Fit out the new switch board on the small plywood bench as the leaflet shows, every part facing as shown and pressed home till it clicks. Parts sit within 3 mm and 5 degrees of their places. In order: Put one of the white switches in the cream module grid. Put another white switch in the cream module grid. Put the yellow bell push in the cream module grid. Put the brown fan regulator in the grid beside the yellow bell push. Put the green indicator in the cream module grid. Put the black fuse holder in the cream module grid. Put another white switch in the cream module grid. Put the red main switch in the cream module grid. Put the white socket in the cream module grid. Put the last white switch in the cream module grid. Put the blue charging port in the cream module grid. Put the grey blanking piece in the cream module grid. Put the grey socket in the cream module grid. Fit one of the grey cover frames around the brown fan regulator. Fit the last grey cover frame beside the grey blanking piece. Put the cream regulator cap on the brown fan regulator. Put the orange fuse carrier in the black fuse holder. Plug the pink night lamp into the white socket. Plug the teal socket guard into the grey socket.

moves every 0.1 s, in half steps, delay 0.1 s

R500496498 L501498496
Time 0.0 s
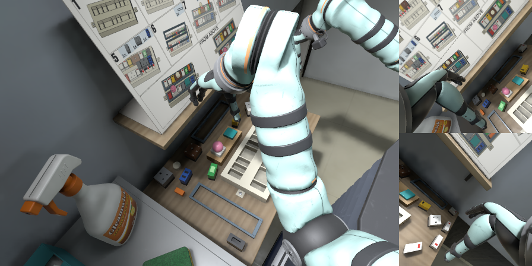C552 R555611394500600500422500563081t513490603i518589604m503590605e634599354 L501583326500600500578500437081t513510603i518411604m503411605e534593264

L499498494
L495504485504496503500e485508481
L489516470507492507500e468520452
L490528452508492512500e457528421
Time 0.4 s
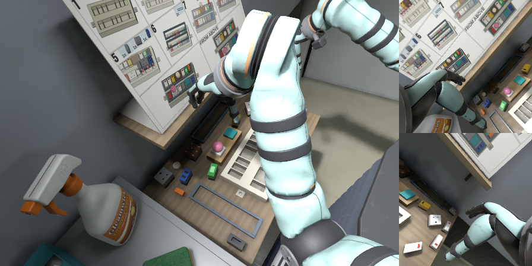C552 R555611394500600500422500563081t513490603i518589604m503590605e634599354 L500584324498600501579502439081t513510603i518411604m503411605e533594262

L499544435506494511500e450528394
L518560422505498507500e450524371
L536574411502502502500e454514358
L552580403497506495500e462502357
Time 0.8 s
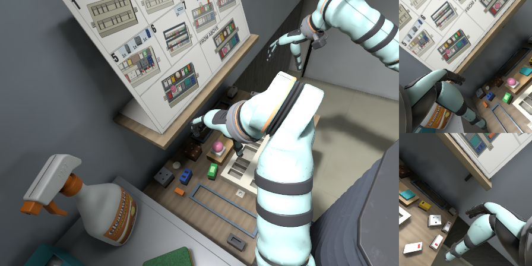C552 R555611394500600500422500563081t513490603i518589604m503590605e634599354 L502596310490599506581511442081t513510603i518411604m503411605e523600239

L562576403492508488500e472490371
L560562413491506484500e482482395
L546542435492504486500e490484427
R500498498 L527522464495502491500e496490463
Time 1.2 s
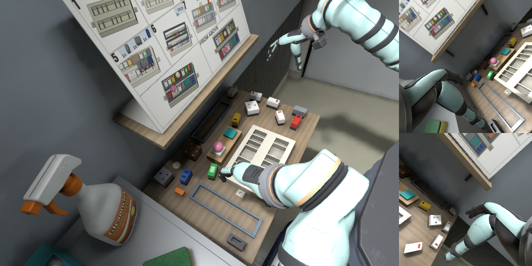C552 R555610394500600500422500563081t513490603i518589604m503590605e634599354 L514611290497600502578503438081t513510603i518411604m503410605e517599211

hold
L502498498498500498500
hold
hold
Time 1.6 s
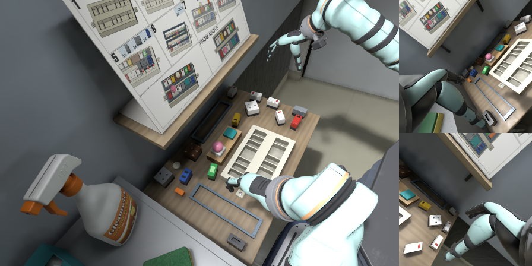C552 R555611394500600500422500563081t513490603i518589604m503590605e634599354 L516613288500600500578500437081t513510603i518411604m503410605e517598206

hold
hold
L501496496
hold
hold
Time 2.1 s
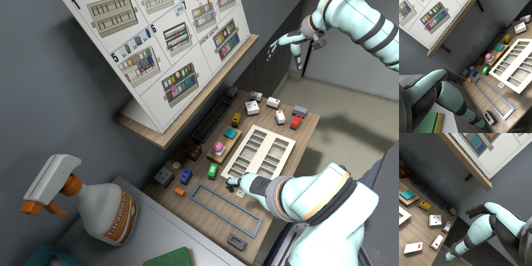C552 R555611394500600500422500563081t513490603i518589604m503590605e634599354 L516613287500600500578500437081t513510603i518411604m503410605e517598206

R508498487500494500500 L495496491500508500500
R515498474500484500500 L486492485500516500500
R521498463500476500500 L475488479500522500500
R528498454500470500500 L468486474500530500500
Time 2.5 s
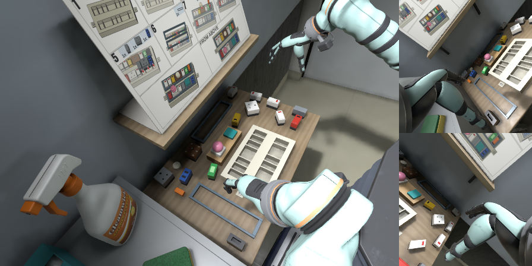C552 R557611390500600500417500556081t513490603i518589604m503590605e637600354 L514612286500600500573500431081t513510603i518411604m503410605e514595203

R536500443500462500500 L459486466500538500500
R544502437500456500500 L452484461500544498500
R546502433500454500500 L450482461500546498500
R544502433498454500500e556494483 L452480461502546500500
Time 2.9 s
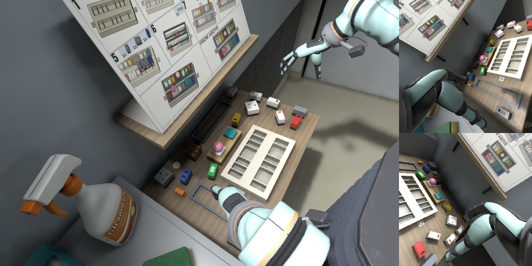C552 R565611378500600501405499530081t513490603i518589604m503590605e648599351 L505609278500600499549499413081t513510603i518411604m503410605e505579188

R541504438498456500500e546494484 L454482463502542500500
R536502445498462500500e541490489 L459484468500538500500
R528500454498470500500e532490493 L468488476500530500500
R522500465498476498500e523492496 L475490481502522500500
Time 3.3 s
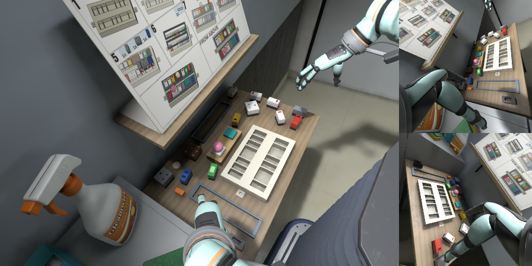C552 R573612365499600501400499500081t513490603i518589604m503590605e659598348 L495606271500600499520500402081t513510603i518411604m503410605e502561176

R516500478498484498500 L484492487500514500500
R510498488498490500500 L491494492500508500500
hold
hold
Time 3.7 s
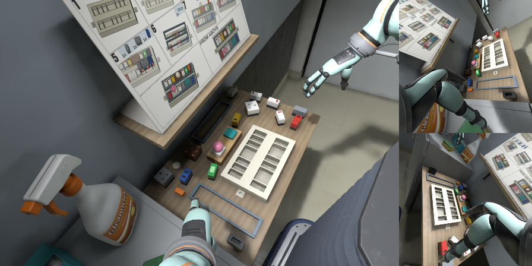C552 R576613361500600500401500489081t513490603i518589604m503590605e663597347 L492605269500600500511500401081t513510603i518411604m503410605e501555173

L502496500
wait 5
R502496498 L502498500
hold
hold
B500499500
L502496500 B501491503
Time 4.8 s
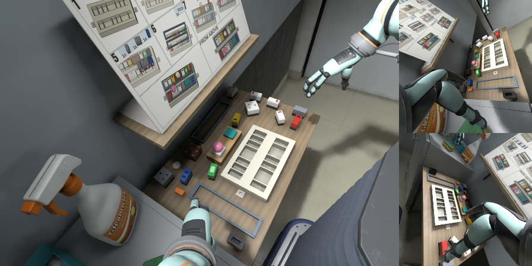C552 R576612361500600500401500489081t513490603i518589604m503590605e663596347 L492605269500600500511500401081t513510603i518411604m503410605e501555173

B503477508
R507500507 B506463513
B508453516
B508448518
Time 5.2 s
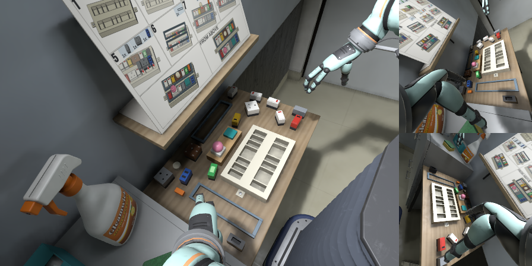C552 R578612367500600501401501487081t513490603i518589604m503590605e666596356 L496606273500600501513501401081t513510603i518411604m503410605e508555180

R503500507 B508449517
B507456515
B505468511
B502484506
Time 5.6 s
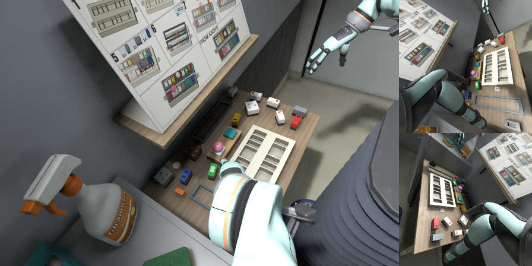C552 R585613388500600499402500482081t513490603i518589604m503590605e672596379 L508605290500600499518500402081t513510603i518411604m503410605e523555194

hold
hold
hold
hold
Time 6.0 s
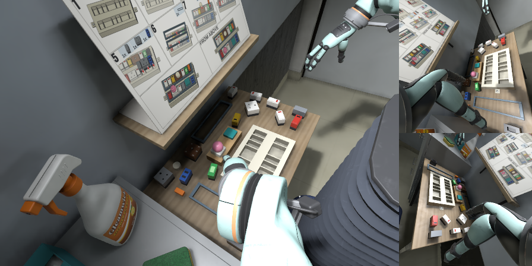C552 R585612389500600500402500481081t513490603i518589604m503590605e673596383 L508605290500600500519500402081t513510603i518411604m503410605e526554196

hold
hold
hold
hold
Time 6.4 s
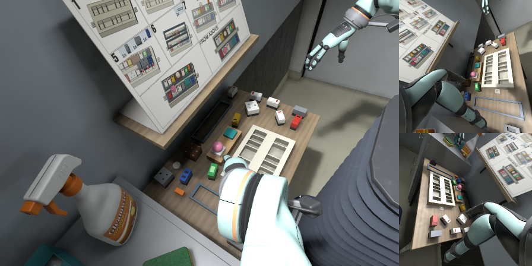C552 R585613390500600500402500481081t513490603i518589604m503590605e673596383 L509605291500600500519500402081t513510603i518411604m503410605e526555196

hold
hold
R502504500e514484525 L502504500e496496501
R502518502e530464558 L502518502e489496502
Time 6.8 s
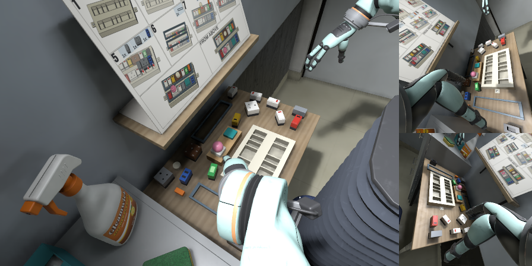C552 R585612389500600500402500481081t513490603i518589604m503590605e673596383 L509605290500600500519500402081t513510603i518411604m503410605e526555196

R502536502e532460571 L502534502e487504502
R502548500e525466565 L502546500e487516502
R502546500e517476556 L500546498e489522502
R500542500e508484546 L500542498e489524504
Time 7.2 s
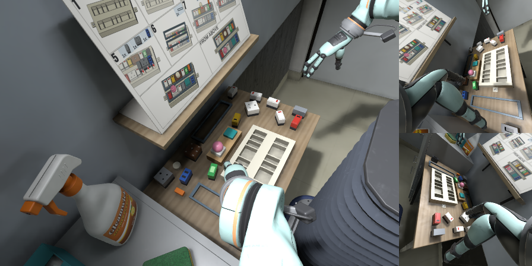C552 R585621390501600500402501481081t513490603i518589604m503590605e679589396 L509613291500600500519500402081t513510603i518411604m503410605e524556197

R500536498e503488539 L500538498e489522504
R502534498e500486536 L502534498e489520504
R502530498e495480540 L502530500e489518502
R502518500e493472539 L502518500e489508502
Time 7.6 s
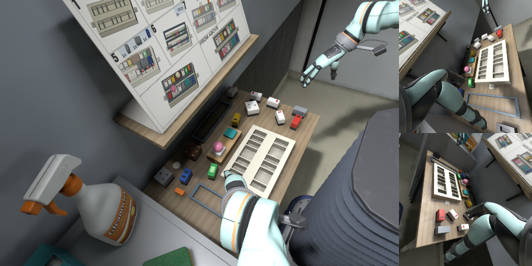C552 R585630390500600500402500481081t513490603i518589604m503590605e680586405 L509623291500600500519500402081t513510603i518411604m503410605e521562197

Re493466529 Le494496501
R502496498 L502496498
hold
hold
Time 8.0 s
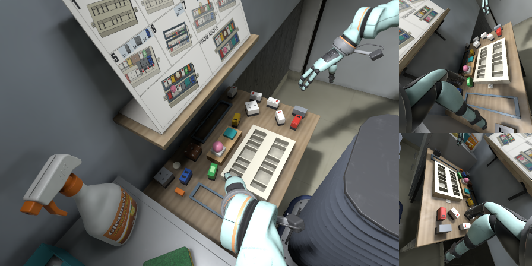C552 R585632390500600500402500481081t513490603i518589604m503590605e678580411 L509625291500600500519500402081t513510603i518411604m503410605e520562198

hold
R487500496500502500500t500504501i500497501m500496500
R469500491500504500500t500509501i500491501m500491500
R453498488500506500500t500511501i500489501m500488500
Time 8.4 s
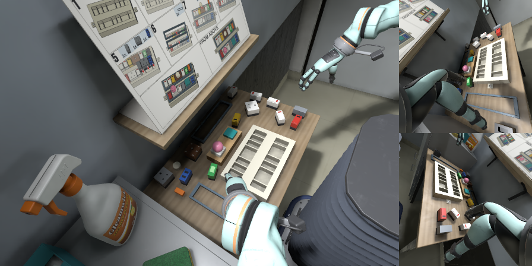C552 R584633389500600500402500482081t513491604i518588604m503589605e677582411 L509625291500600500519500402081t513510603i518411604m503410605e520562198

R442496482500508500500t500513500i500488500m500488500
R427496477500512500500t500511500i500490500m500488500
R415500473500512502500t500511500i500489500m500488500
R421520476502510502500t500512500i500489500m500488500
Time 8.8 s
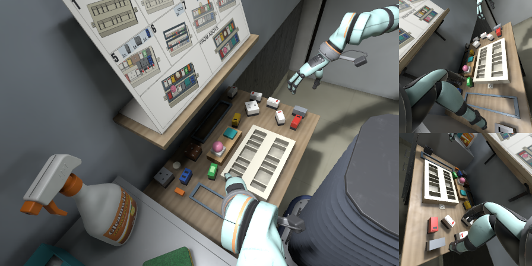C552 R571633385501600500401501488056t513505605i518573606m503574605e663593412 L509625291500600500519500402081t513510603i518411604m503410605e520562198

R438542481502510500500t500505500i500499500m500499500
R468560488t501518497i500490499m500495499
R491568494t500501500i500496500m500496500
R502560500t500505499i500494499m500496499
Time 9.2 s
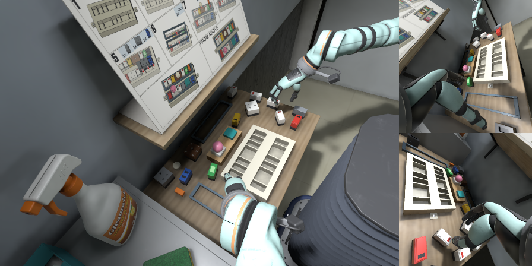C552 R557641381501600500400501495035t513517604i518565606m503565605e649604408 L508625291500600500519500402081t513510603i518411604m503410605e520562198

R506546501500500502500t499496501i500501500m500498500
R504530501i500501500
R502516500
Rt500499500
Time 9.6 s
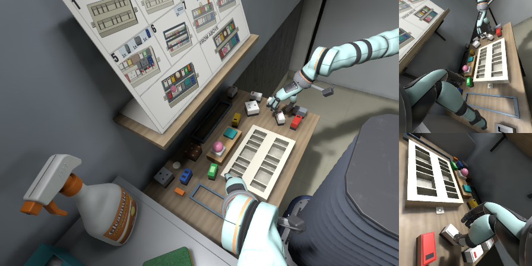C552 R557652381500600500400500495030t513519604i518561605m504561605e651608404 L509625291500600500519500402081t513510603i518411604m503410605e520562197

hold
R502498498
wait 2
R502506500
R502516500
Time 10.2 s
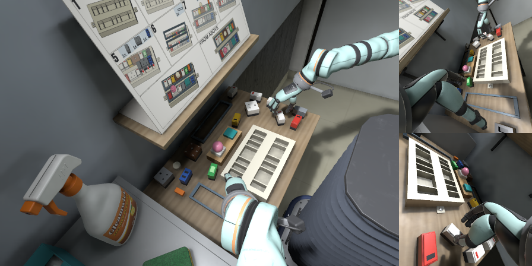C552 R557653381500600500400500495031t512518604i518561605m504561605e651609403 L509625291500600500519500402081t513510603i518411604m503410605e520562198

R502520498
R504520499
R504518501
R502512500
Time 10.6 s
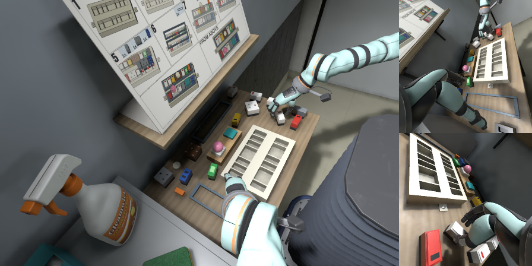C552 R557658381500600500400500495031t512518604i518561605m504561605e651610402 L509625291500600500519500402081t513510603i518411604m503410605e520562198

hold
hold
hold
R502498500t500505500i500495500m500496500
hold
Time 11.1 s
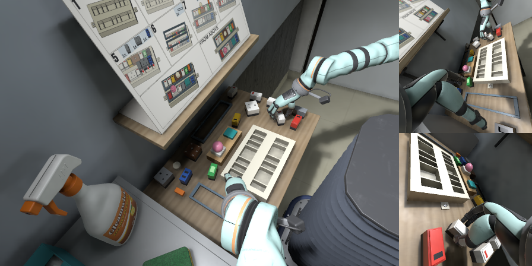C552 R557660381500600500400500495030t512518604i518561605m504561605e652611401 L509625291500600500519500402081t513510603i518411604m503410605e520562198

Rt500505500i500495500m500496500
Rt500504500i500495500m500496500
Rt500504500i500495500m500496500
Rt500499500i500500499m500495500
Rt501507498i500496498m500499499
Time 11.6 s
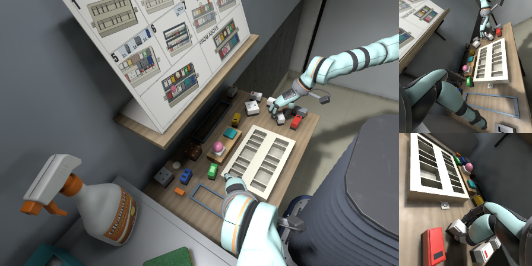C552 R557660381500600500400500495020t512522605i518555606m504555605e652611401 L509625291500600500519500402081t513510603i518411604m503410605e520562198

Rt502516495i500491497m500498498
Rt502522493i499487497m500496498
Rt502520493i499487496m500494498
hold
